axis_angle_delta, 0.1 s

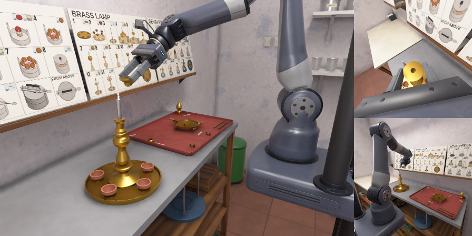R 499 284 319, 25 75 -61, 95 -31 1, 51. Base. Camera 1 829 427, 49 -81 -31, -85 -52 0

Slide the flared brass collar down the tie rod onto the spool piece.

position: -0.2 0.7 0.0; rotation: 0.75 -0.66 -0.05 0.1; gripper: 2.2
